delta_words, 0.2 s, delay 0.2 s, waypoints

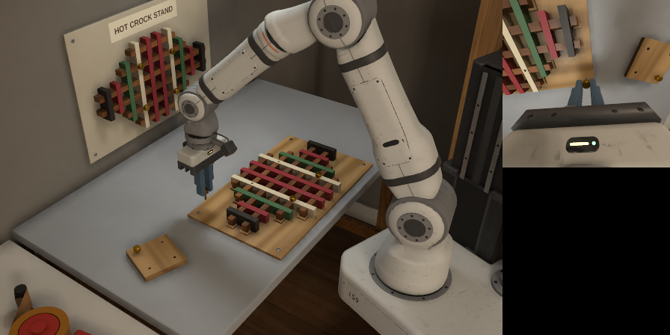R -121 777 1069, -1 100 0, -62 0 -78, 14. Base. Camera 1671, -1 56 83, 100 2 0

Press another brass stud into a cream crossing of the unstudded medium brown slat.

R right 69 down 1 away 71 cw 2 close 13 B501500500
